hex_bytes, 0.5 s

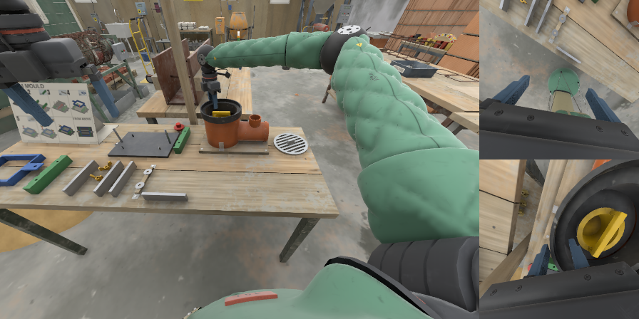R -133 372 783, 1 100 -1, 53 -1 -85, 38. L -323 163 296, 0 100 0, 96 0 29, 110. Camera 550, 0 70 71, 100 0 0

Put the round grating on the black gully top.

81B81C664800800800A78806802802800800800000
